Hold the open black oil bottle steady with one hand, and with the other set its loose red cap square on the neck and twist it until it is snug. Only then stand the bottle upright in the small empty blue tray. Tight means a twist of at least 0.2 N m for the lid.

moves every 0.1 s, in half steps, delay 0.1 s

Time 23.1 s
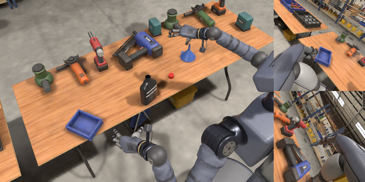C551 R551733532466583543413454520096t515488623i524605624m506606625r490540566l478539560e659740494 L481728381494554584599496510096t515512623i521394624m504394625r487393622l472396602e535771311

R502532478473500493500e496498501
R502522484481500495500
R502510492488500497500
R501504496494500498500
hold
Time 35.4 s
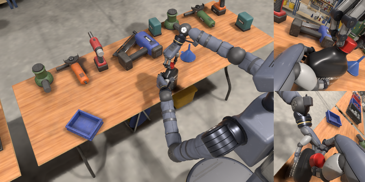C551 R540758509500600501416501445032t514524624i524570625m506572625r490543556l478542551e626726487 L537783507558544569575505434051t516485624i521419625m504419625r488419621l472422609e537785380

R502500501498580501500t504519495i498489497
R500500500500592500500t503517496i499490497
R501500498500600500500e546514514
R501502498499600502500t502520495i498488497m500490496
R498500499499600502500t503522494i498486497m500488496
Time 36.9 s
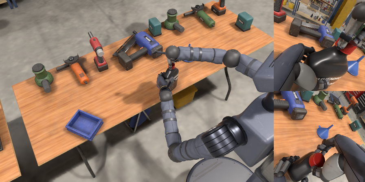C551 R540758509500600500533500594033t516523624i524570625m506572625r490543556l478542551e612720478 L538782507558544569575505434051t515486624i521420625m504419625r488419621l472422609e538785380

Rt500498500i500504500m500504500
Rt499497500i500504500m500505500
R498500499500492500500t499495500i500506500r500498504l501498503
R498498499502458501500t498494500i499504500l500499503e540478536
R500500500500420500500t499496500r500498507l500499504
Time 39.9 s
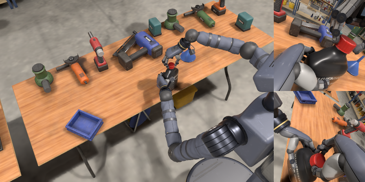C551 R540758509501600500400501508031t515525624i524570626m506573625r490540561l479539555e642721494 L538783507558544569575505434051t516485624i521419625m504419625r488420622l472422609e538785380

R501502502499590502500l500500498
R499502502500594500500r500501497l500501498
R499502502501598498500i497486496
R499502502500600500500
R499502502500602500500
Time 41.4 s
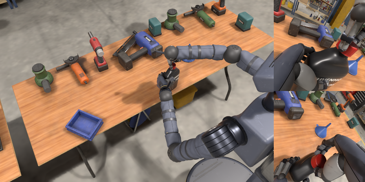C551 R540759509500600500534500594030t508525623i524566625m507573625r490543556l478541551e612713479 L538782507559544568574505433051t514486624i521420625m504419626r488418622l472422609e537785380

R501502502500500500500t506510498i499496499m499495499 Lt504476496i499511499r499504499
R501502502500496500500t499500500i500501500m500501500
R502502501498496499500t499498500i500502500m500502500
R502502501t499497500i500503500m500503500
Rt499497500i500503500m500504500
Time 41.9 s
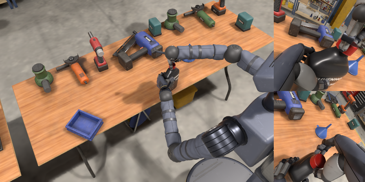C551 R540759509500600500532500595036t509521624i525570625m507575625r490543556l478541551e613713479 L538783507558544569575506434051t516486624i521420625m504419626r487419621l472423609e537785380

R499500498t502489500i499512500m500510500r500498504l500500502
R501476498500498500500t505488500i499516500m499509500r500499504l500499503e502478501 Le504500501
R502444501t505491500i499512500m499505500r500498507l501498506e504452501
R512432501507492504500t504497500i500504500e523446516
R527438501515486506500r500500504l500500503 Lt500477495i500513498l500499500
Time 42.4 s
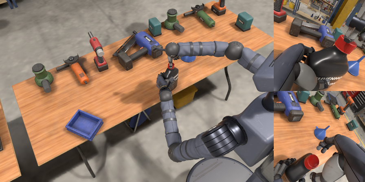C551 R541749509499600503529498596059t513510624i524585625m506584625r490541562l479540556e615705481 L537783507558544569575505434051t517486624i520419625m504419626r487419621l472423609e538785380

R540460505520480510500r500500502l500500502 L495476497500496500500
R546482506522478510500r500500502l500500502 L484450492500492500500
R548494505522476510500 L461438477500484500500
R547496502522476510500r500500502 L438446461500474500500
R545496502524476511500r500499501 L426456453500468500500
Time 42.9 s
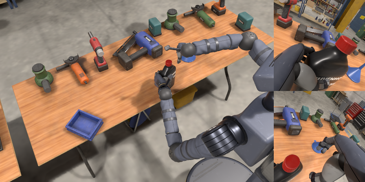C551 R552744511487597522511480597058t514510624i524584625m506584625r490541565l478540559e635703492 L529772502549544575582505444051t516485624i520420625m504419626r487419621l472422609e539786379

R547496502524476511500l500500501e578494525 L422460452500468500500e506506485
R548496505522476510500 L419466454500466500500t500477496l500501500e494502482
R547498504522476510500 L417472453502464501500e489500480
R547498504524476511500e581516515 L418480451502464501500e493502481
R547498504524476511500e584524512 L418486451500466500500
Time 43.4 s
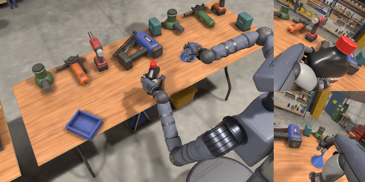C551 R564742513471588538492458590058t514510624i524584625m506584625r490540566l478539560e657703498 L506764490523544587596505473051t515486624i520420625m504419626r487419621l472422609e539787374

R546498506522478510500e581520507 L416492451499464502500
R542498507520480510500e574510501 L418498451499464502500
R534498505516484508500 L418502451500464500500
R526498503512486507500 L415502453500464500500e498504501
R516500500507490504500 L415500453500464500500e483496495
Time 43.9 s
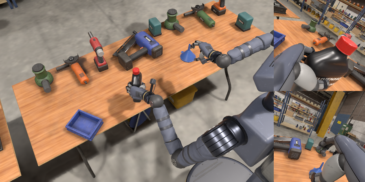C551 R574741515457577546481442579058t514510624i524584625m506584625r490540566l478539560e675707498 L483764477493544590600505505051t515486624i520420625m504419626r487419621l472422609e540788373

L416500451500464500500e485494500
L415500453500464500500e495496511
L415500455500464500500e497494520
L417500455500464500500e496494524
L417500453499464502500e493490525
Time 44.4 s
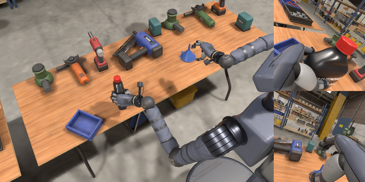C551 R574741515456577546480441579058t514510624i524584625m506584625r490540566l478539560e677707498 L458764464464544582593505538051t515486624i520420625m504419626r487419621l472422609e538786376

L417500453499464502500e488488528
L417500455500464500500e484484531
L417500455500464500500e479480534
L415500455500462500500e475476533
L415500455500462500500e468470533
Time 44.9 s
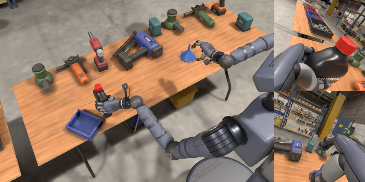C551 R574741515456577546480441579058t514510624i524584625m506584625r490540566l478539560e677707498 L434765451439544566575505566051t515486624i520420625m504419626r487419621l472422609e533782383

L417500455500464500500e465466532
L420500458500466500500m501506499r501503500e461462531
L423498461500468500500
L435498466500472500500
L449498472499478502500
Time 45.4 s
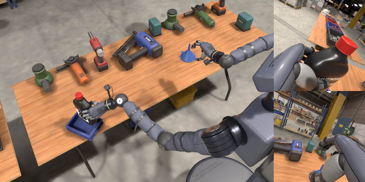C551 R574741515456577546480441579058t514510624i524584625m506584625r490540566l478539560e677707498 L412765439422544544552505586051t515486624i521420625m504419626r488419622l472422609e522771391

L472498482499486502500
hold
hold
hold
hold
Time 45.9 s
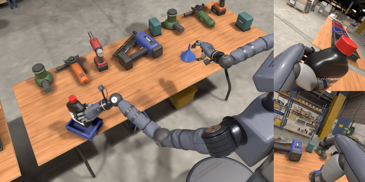C551 R574741515456577546480441579058t514510624i524584625m506584625r490540566l478539560e677707498 L409765437419544539546506589051t515486624i521420625m504419626r488419622l472422609e520768393

hold
L500526500
L500552500
L502560501
L502548501
L502538499
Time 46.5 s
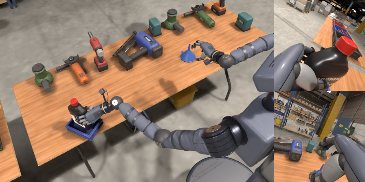C551 R574741515456577546480441579058t514510624i524584625m506584625r490540566l478539560e677707498 L408775437419544539546506589051t515486624i521420625m504419626r488419622l472422609e521770391

L501528498
L500522500
L500516500
L501508498
hold
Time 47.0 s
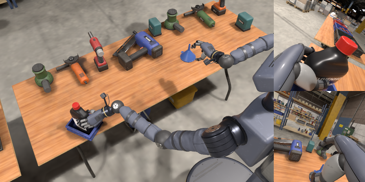C551 R574741515456577546480441579058t514510624i524584625m506584625r490540566l478539560e677707498 L408782437419544539546506589051t515486624i521420625m504419626r488419622l472422609e522771391

hold
L500500500
Lt501482497i500509499m500504498r500502500
Lt500494500i500503500m500502500r500501500
Lt500501500i500499500m500499500r500499500l500499500
Lt500502500i500498500m500498500r500498500l500497500
Lt500503500i500497500m500496500r500496500l500496500
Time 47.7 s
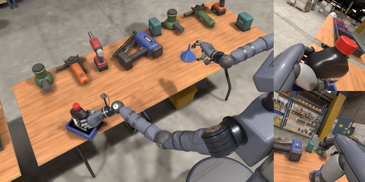C551 R575741515456577546480441579058t514510624i524584625m506584625r490540566l478539560e677707498 L408782437419544539546506589055t515488624i521418625m504418626r488418622l472422609e522771391

Lt500503500i500496500m500496500r500495500l500495500
Lt500509500i500491500m500493500r500493500l500488499
Lt500507500i500493500m500495500r500495500
Lt500504500i500496500l500493500
Li500501500
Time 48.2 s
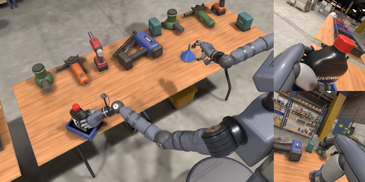C551 R575741515456577546480441579058t514510624i524584625m506584625r490540566l478539560e677707498 L408782437419544539546506589071t515496624i521409625m504411626r488410622l472408608e522771391

L504498499501500498500t500504500i500497500m500496500r500495500l500497499
L519488491499500496500t500513500i500489500m500487500r500487500l500490496
L538474481496500493500i500490501r500487500
L555460473493500488500
L563452467492500483500i500497500
L565454468491500481500e524520488
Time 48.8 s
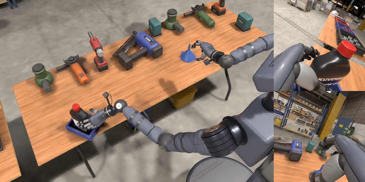C551 R574741515456577546480441579058t514510624i524584625m506584625r490540566l478539560e677707498 L418776432423551538547505588095t515509624i521399626m504398626r488397622l472399604e528777388

L562456471491500481500
L552462477492500483500
L539472479493500488500e500504494
L522484489496500493500e492500490
hold
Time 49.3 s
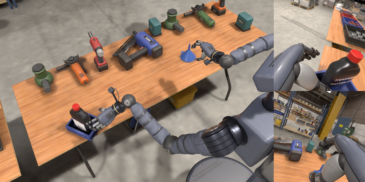C551 R575742515456577546480441579058t514510624i524584625m506584625r490540566l478539560e677707498 L432766425431564534548505588095t515509624i521399626m504398626r488397622l472398604e530779386

L500500500
hold
hold
hold
hold
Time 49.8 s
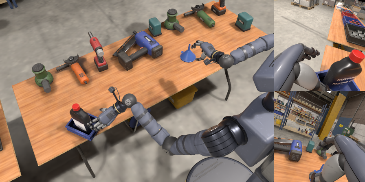C551 R575741515456577546480441579058t514510624i524584625m506584625r490540566l478540560e677707498 L432766425431564534548505588095t515509624i521399626m504398626r488397622l472398604e530779386

hold
hold
hold
hold
hold
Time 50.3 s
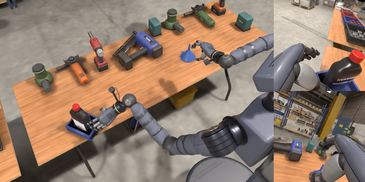C551 R575741515456577546480441579058t514510624i524584625m506584625r490540566l478539560e677707498 L432766425431564534548505588095t515509624i521399626m504398626r488397622l472398604e530779386

done
